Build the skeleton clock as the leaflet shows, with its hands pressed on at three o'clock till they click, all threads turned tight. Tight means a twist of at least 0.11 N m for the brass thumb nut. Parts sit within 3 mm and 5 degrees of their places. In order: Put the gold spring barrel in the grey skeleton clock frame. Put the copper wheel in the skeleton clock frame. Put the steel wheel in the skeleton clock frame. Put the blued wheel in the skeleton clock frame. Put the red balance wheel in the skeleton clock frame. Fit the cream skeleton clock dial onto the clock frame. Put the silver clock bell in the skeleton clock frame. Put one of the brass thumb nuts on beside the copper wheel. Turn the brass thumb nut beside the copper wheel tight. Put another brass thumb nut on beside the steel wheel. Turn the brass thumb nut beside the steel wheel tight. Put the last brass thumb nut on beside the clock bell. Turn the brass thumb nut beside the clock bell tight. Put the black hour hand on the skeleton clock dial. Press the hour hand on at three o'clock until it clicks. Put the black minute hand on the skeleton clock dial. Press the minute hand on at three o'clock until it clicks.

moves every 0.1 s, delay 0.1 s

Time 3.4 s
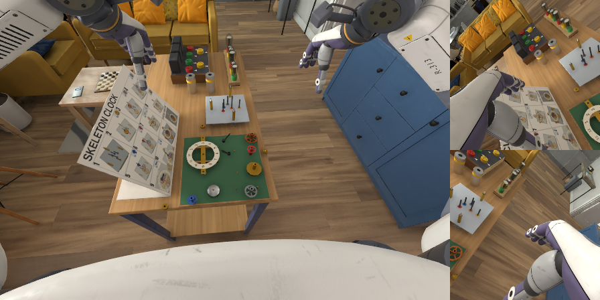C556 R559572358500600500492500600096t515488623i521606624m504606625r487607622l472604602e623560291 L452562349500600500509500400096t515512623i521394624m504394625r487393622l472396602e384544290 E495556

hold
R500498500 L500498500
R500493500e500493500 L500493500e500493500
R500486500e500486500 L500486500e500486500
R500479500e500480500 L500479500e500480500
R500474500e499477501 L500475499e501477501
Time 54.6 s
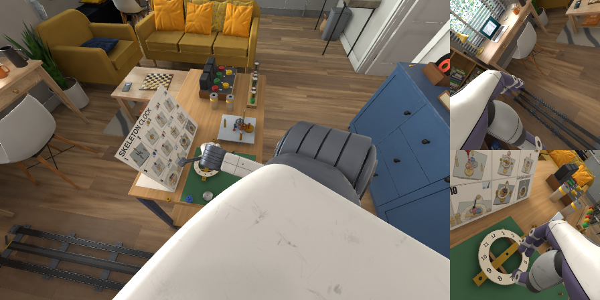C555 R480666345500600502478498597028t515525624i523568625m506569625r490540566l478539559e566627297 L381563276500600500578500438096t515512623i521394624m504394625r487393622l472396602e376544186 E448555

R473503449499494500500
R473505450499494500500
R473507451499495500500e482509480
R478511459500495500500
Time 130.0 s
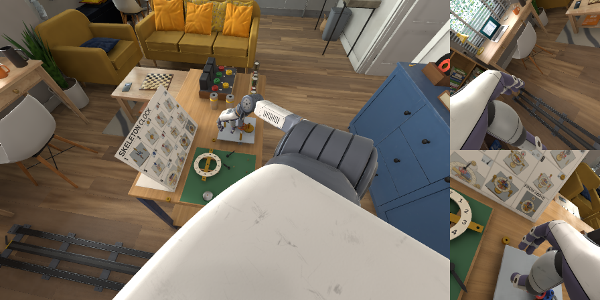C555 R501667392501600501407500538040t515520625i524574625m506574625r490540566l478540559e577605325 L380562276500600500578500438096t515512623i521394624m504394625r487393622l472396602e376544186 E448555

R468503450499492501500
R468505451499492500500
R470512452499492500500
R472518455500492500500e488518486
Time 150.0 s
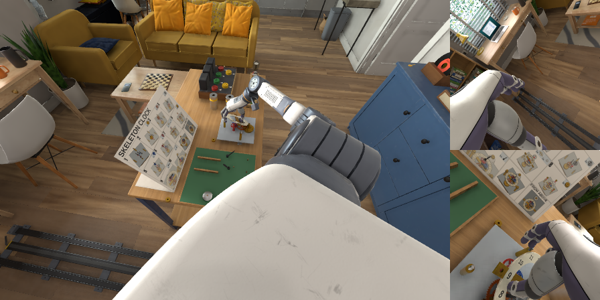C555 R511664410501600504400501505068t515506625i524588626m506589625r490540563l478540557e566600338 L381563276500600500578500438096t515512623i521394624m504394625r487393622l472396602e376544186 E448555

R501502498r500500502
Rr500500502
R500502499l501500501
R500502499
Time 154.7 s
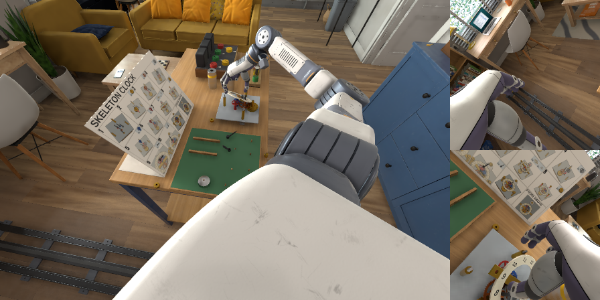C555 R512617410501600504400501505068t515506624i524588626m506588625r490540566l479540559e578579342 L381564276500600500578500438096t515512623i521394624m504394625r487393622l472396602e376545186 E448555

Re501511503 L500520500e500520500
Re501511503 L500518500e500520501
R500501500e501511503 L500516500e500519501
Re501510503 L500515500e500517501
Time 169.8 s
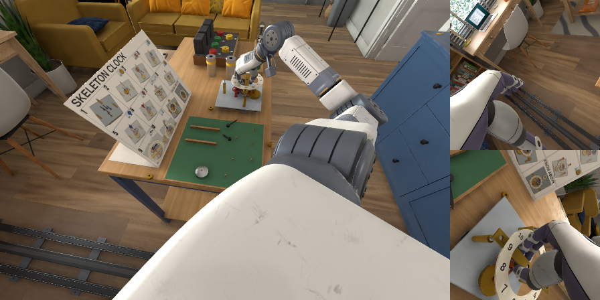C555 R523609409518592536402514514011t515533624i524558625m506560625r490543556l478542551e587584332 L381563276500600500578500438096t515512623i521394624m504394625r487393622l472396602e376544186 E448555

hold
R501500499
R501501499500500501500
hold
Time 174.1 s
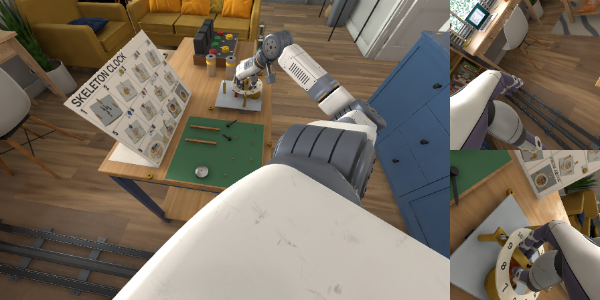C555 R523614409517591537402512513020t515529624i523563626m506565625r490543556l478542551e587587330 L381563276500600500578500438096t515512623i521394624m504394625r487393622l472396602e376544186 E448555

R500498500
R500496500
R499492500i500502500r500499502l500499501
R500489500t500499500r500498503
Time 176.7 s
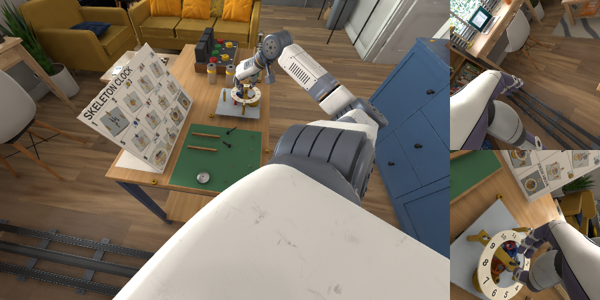C555 R523615409517591537402513513023t515528624i523566626m506566625r490540566l479539559e588587330 L380562276500600500578500438096t515512623i521394624m504394625r487393622l472396602e376545186 E448555

R500501500e499486496 L500478500e500478500
Re499485496 L500477500e500478500
Re499485496 L500476500e500477500
Re499485496 L500476500e500477501
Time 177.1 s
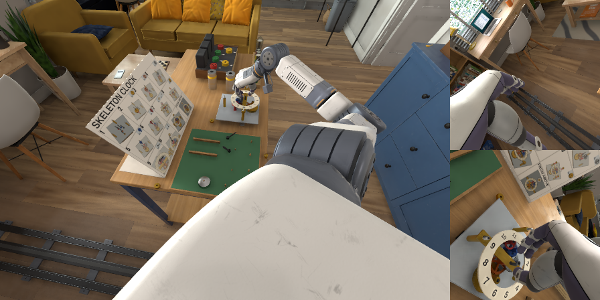C555 R523624409517591537402513513023t515528624i523566626m506566625r490540566l479539559e588590328 L380562276500600500578500438096t515512623i521394624m504394625r487393622l472396602e376545186 E448555

Re498485497 L500476500e500477501
Re498485497 L500476500e500477500
R500500500500500500500e498485497 L500477500e500478500
Re497485497 L500478500e500478500
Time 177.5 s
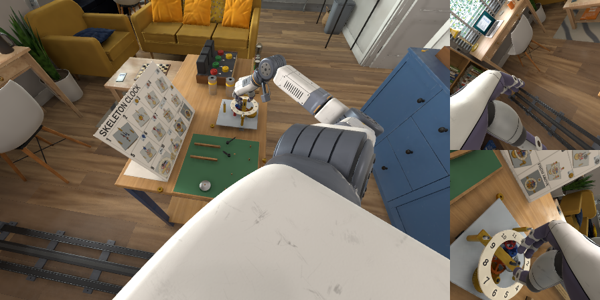C555 R523633409517591537402513513023t515528624i523566626m506566625r490540566l479539559e587592327 L380561276500600500578500438096t515512623i521394624m504394625r487393622l472396602e376545187 E448555

Re497484497 L500479500e500478500
Re497484497 L500480500e500478499
R500500500e497485497 L500481500e500479499
Re496486497 L500482500e500480499
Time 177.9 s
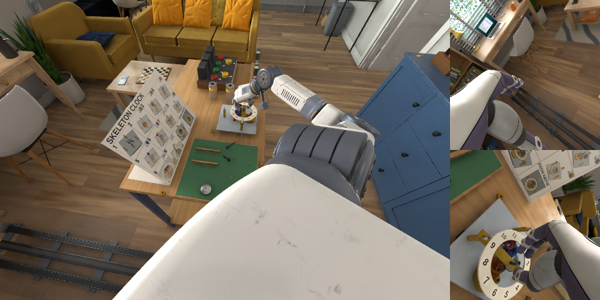C555 R523643409517591537402513513023t515528624i523566626m506566625r490540566l479539559e586595326 L380562276500600500578500438096t515512623i521394624m504394625r487393622l472396602e376545187 E448555

Re496487498 L500484500e500482499
Re497490498 L500486500e500485499
Re498492499 L500488500e500488500
R500499500e498493499 L500489500e500490500
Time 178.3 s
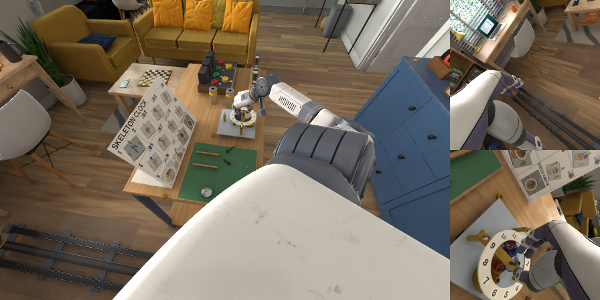C555 R523650409517591537402513513023t515528624i523566626m506566625r490540566l479539559e585597325 L381563276500600500578500438096t515512623i521394624m504394625r487393622l472396602e376545186 E448555

Re498494499 L500491500e501491500
L500494500
L500496500
hold
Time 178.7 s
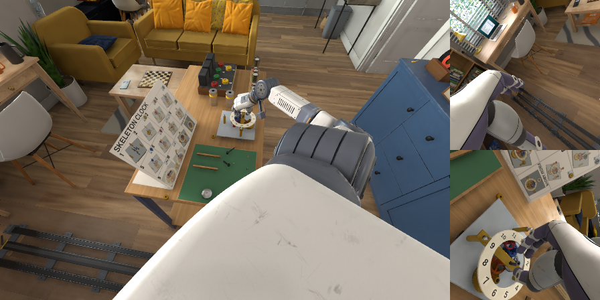C555 R523653409517591537402513513023t515528624i523566626m506566625r490540566l479539559e584598324 L380563276500600500578500438096t515512623i521394624m504394625r487393622l472396602e376544186 E448555

hold
hold
R496494491499501500500t500490500i500510499m500510500
R492490481498501501500t500481500i500518499m500519500
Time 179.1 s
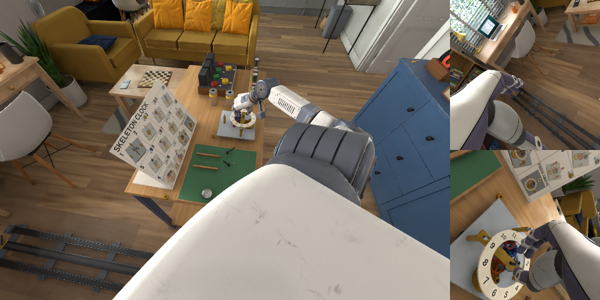C555 R523652409517591537402513513024t515528624i523566626m506566625r490540566l479539559e584598324 L381562276500600500578500438096t515512623i521394624m504394625r487393622l472396602e376544186 E448555

R485490467497502502500i500516500m500516500
R481493457496502503500t500490500
R478496452495503504500
R478498451494503504500
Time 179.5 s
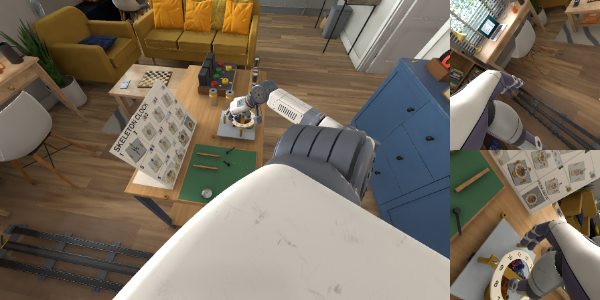C555 R516649395515593532402510515059t515510624i523584625m506584625r490540566l479539559e587599319 L381562276500600500578500438096t515512623i521394624m504394625r487393622l472396602e376544186 E448555

R478498451494503503500
R477498451495503503500
R477499450495503503500
R477500450495503504500
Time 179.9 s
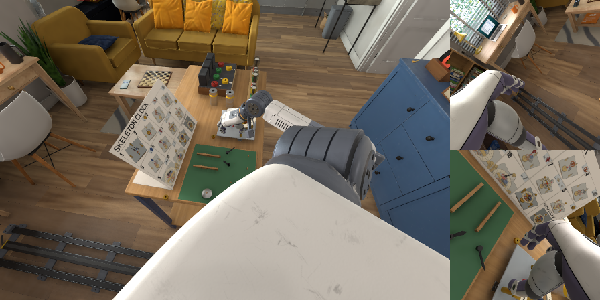C555 R507648374512596525402507519060t515509624i523584625m506584625r490540566l479539559e589603311 L381562276500600500578500438096t515512623i521394624m504394625r487393622l472396602e376544186 E448555

R478500451494503503500e495516477
R478502450494503503500
R477503450495503503500
R478505450495503503500
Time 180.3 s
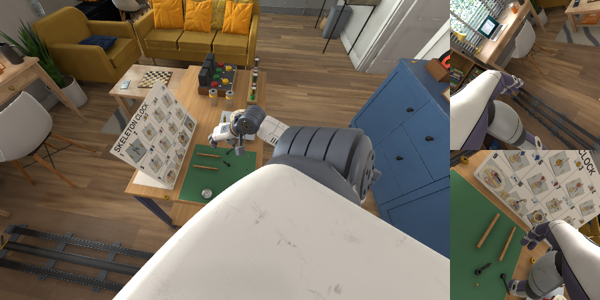C555 R498649354508598517403504523060t515509624i523584625m506584625r490540566l479539559e587610302 L381563276500600500578500438096t515512623i521394624m504394625r487393622l472396602e376544186 E448555

R478507451494503503500
R478510452494503503500
R478515453494503503500
R480521456495503503500
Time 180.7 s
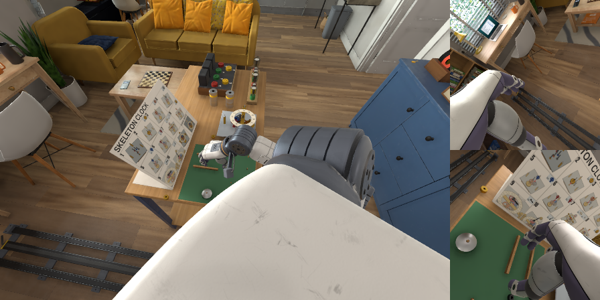C555 R489653334505599510404502527060t515509624i523584625m506584625r490540566l479539559e583617292 L381563276500600500578500438096t515512623i521394624m504394625r487393622l472396602e376544186 E448555

R482530461495503503500e487514462
R485536468495503503500
R491537479495503502500 L500500500
R496532490496502502500
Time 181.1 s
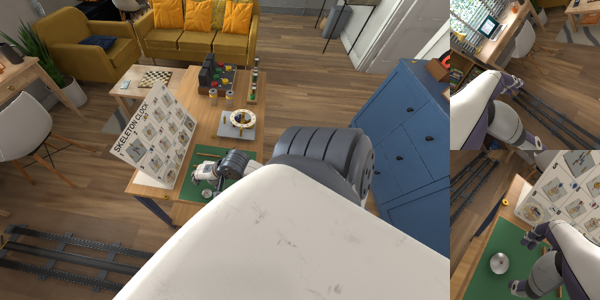C555 R482665319501600502405501531060t515509624i523584625m506584625r490540566l479539559e578622278 L381563276500600500578500438096t515512623i521394624m504394625r487393622l472396602e376544187 E448555

R499520497
hold
hold
hold
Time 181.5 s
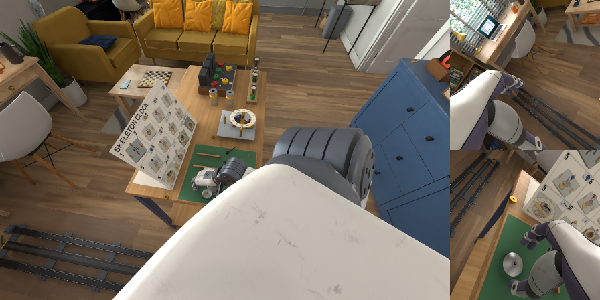C555 R481672317500600500405500533060t515509624i523584625m506584625r490540566l479539559e577623274 L381563276500600500578500438096t515512623i521394624m504394625r487393622l472396602e376544186 E448555

hold
hold
R500508500
R499515500
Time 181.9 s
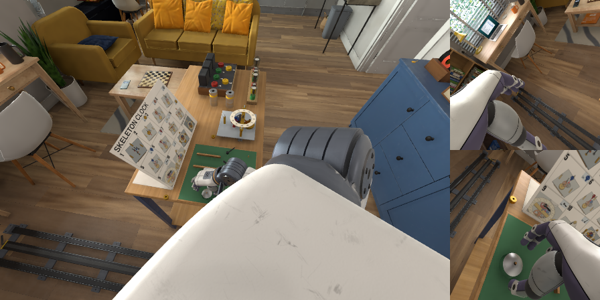C555 R481672317500600500405500533060t515509624i523584625m506584625r490540566l479539559e577623274 L381563276500600500578500438096t515512623i521394624m504394625r487393622l472396602e376544186 E448555

R499516500
R500514500
R500511500
R500508500
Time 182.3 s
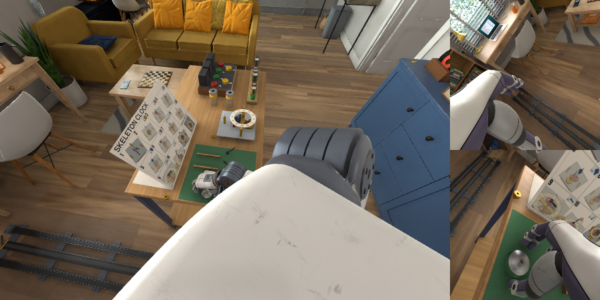C555 R481678317500600500405500532060t515509624i523584625m506584625r490540566l479539559e577623274 L381563276500600500578500438096t515512623i521394624m504394625r487393622l472396602e376544186 E448555

R500504500
R500502500
hold
hold
hold
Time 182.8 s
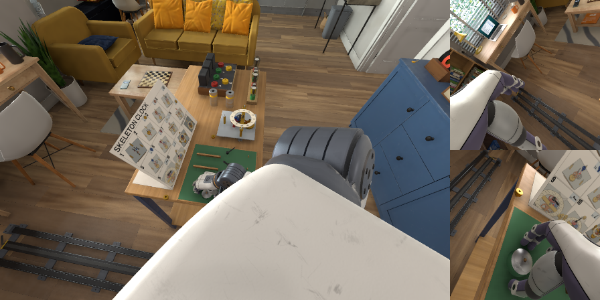C555 R481680317500600500405500533060t515509624i523584625m506584625r490540566l479539559e577623274 L381563276500600500578500438096t515512623i521394624m504394625r487393622l472396602e376544186 E448555

Rt500506500i500495500m500495500
hold
Rt500506500i500495500m500495500
Rt500504500i500495500m500495500
Rt500504500i500495500m500495500
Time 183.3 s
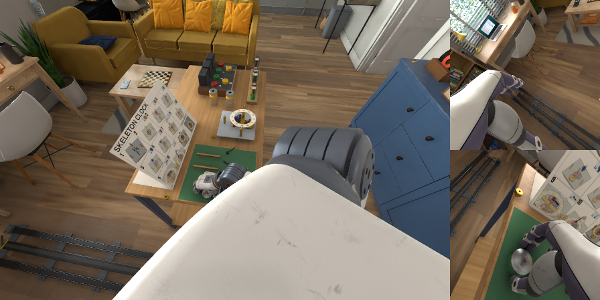C555 R481680317500600500405500533049t515515624i523579625m506579625r490540566l479539559e577623274 L381563276500600500578500438096t515512623i521394624m504394625r487393622l472396602e376544186 E448555

Rt500504500i500495500m500495500
Rt500504500i500495500m500495500
Rt500504500i500495500m500495500
Rt500501500i500499500m500499500
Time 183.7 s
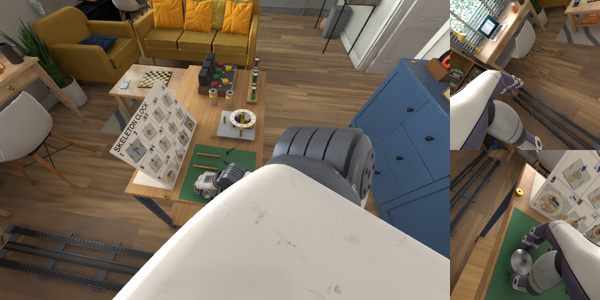C555 R481680317500600500405500533040t515518624i524573626m506573625r490540566l479539559e577623274 L381563276500600500578500438096t515512623i521394624m504394625r487393622l472396602e376544186 E448555

Rt500506499i500498499m500498499r500500499l500500499
Rt500508499r500500497l501500497
Rt500509499i500496499m500496499
R500499500r500500497l501500497
R500498500t501507499r500500497
R500495500l500500498
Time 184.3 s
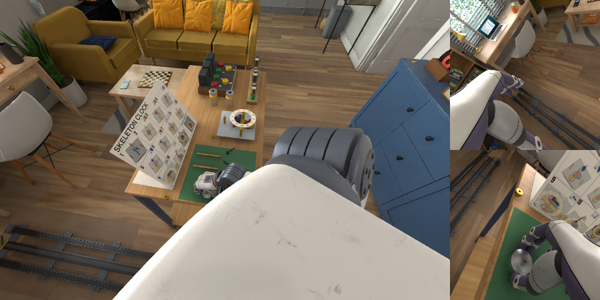C555 R481680317500600500405500533039t515519624i524573625m506573625r490540563l479539556e577623274 L381563276500600500578500438096t515512623i521394624m504394625r487393622l472396602e376544186 E448555

R500492500r500500497l500500498
R500490500
R500488500
R500485500r500501499l500501499
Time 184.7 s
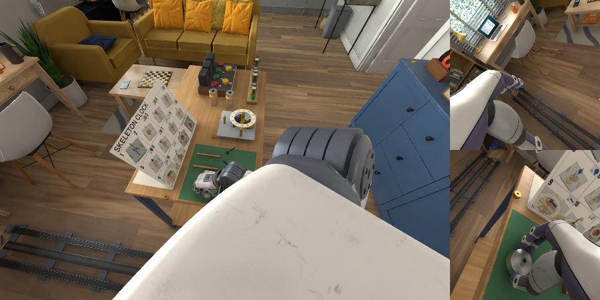C555 R481677317500600500405500533039t515519624i524573625m506573625r490540559l479539554e577623274 L381563276500600500578500438096t515512623i521394624m504394625r487393622l472396602e376544186 E448555

R500484500
R500487500
Rr499501499l500501499
hold
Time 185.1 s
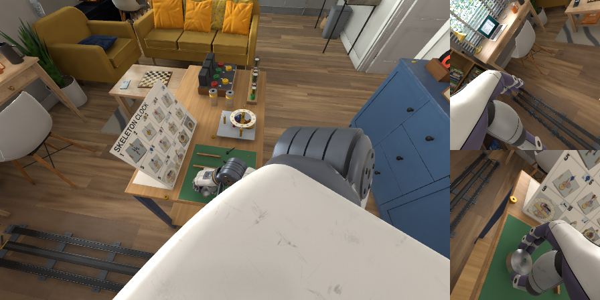C555 R481671317500600500405500533039t515519624i524573625m506573625r490541558l479540553e578623274 L381563276500600500578500438096t515512623i521394624m504394625r487393622l472396602e376544186 E448555

R500500500
hold
R500497501
R501485506500503500500e496502497
R502471513500507500500e494504499
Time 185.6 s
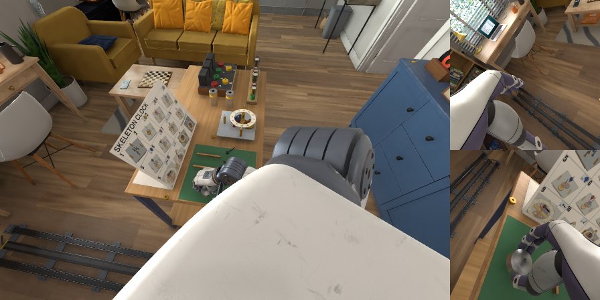C555 R481671317500600500405500533039t515519624i524573625m506573625r490541558l478541552e578623275 L381563276500600500578500438096t515512623i521394624m504394625r487393622l472396602e376544186 E448555

R504465526500510500500
R507468538500511500500
R509476548500511500500
R510483553500511499500
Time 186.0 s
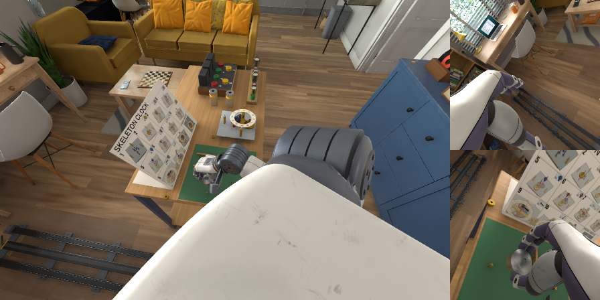C555 R482658326500600500410500544039t516519624i524573625m506573625r490541558l478541552e575624278 L381563276500600500578500438096t515512623i521394624m504394625r487393622l472396602e376544187 E448555

R510489555500511499500
R510491555500511500500
R510494554500511500500
R510496554500511500500
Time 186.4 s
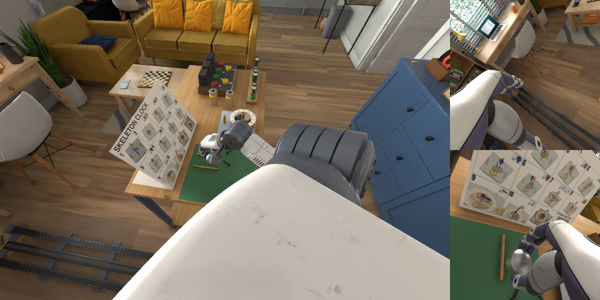C555 R486653348500600499418501557039t516519624i524573625m506573625r490541558l478541552e572625290 L381563276500600500578500438096t515512623i521394624m504394625r487393622l472396602e376544186 E448555

R510498555501512500500e485501525
R510499556501512500500e484501524
R510500555501511500500e484499526
R511500555500511499500e484497528
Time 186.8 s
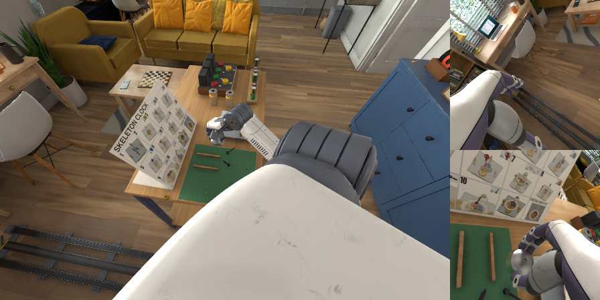C555 R490652370500600499428501569039t516519624i524573625m506573625r490541558l478541552e566625300 L381563276500600500578500438096t515512623i521394624m504394625r487393622l472396602e376544186 E448555

R511501555500511499500
R510501555501511500500
R510501555501511500500
R510502553501511500500
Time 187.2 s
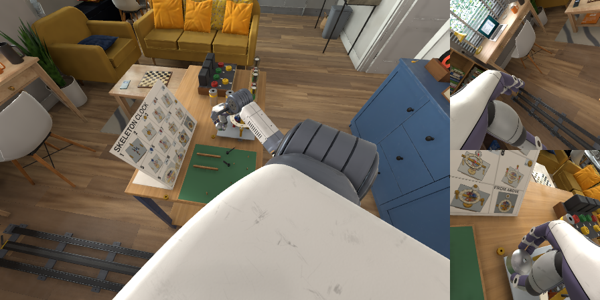C555 R495652393500600499440501580039t516519624i524573625m506573625r490541558l478541552e559624312 L381562276500600500578500438096t515512623i521394624m504394625r487393622l472396602e376544186 E448555

R509502549501510500500
R507504541501509500500
R505506530501507499500
R503509517500504499500
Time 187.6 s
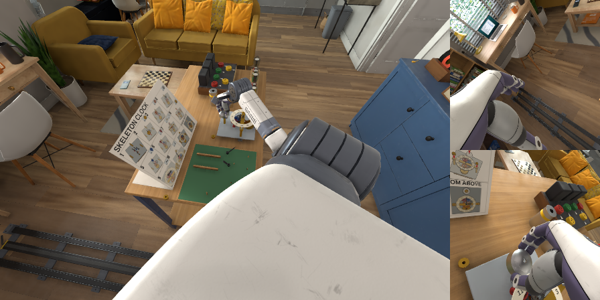C555 R499653413500600499451501587039t516519624i524573625m506573625r490541558l478541552e552620323 L381563276500600500578500438096t515512623i521394624m504394625r487393622l472396602e376544186 E448555

R501507507
hold
R500500500501500500500
hold
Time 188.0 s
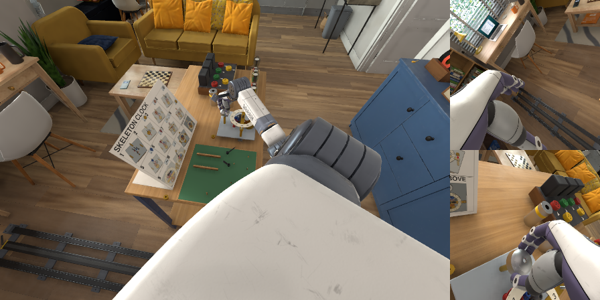C555 R499656418501600499455501589039t516519624i524573625m506573625r490541558l478541552e550619326 L381563276500600500578500438096t515512623i521394624m504394625r487393622l472396602e376544186 E448555

hold
R500503500
R500506500
R500509499
